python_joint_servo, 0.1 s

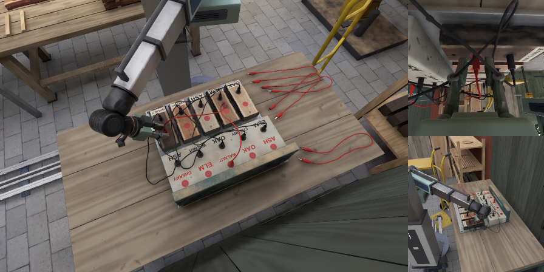R joints 122 82 144 145 22 -110 -140, -223 -584 901, 54 20 -82, -34 94 0, 30. Torso joints 696. Base. Camera -105 -936 1606, 5 41 -91, 99 -13 -1
arm.servo_j([2.132, 1.439, 0.144, 0.145, 0.381, -1.919, -2.441])
arm.gripper.move(0.030)
torso.move(0.696)
base.move(0.000, 0.000, 0.000)

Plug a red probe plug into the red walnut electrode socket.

arm.servo_j([2.137, 1.455, 0.144, 0.144, 0.375, -1.918, -2.437])
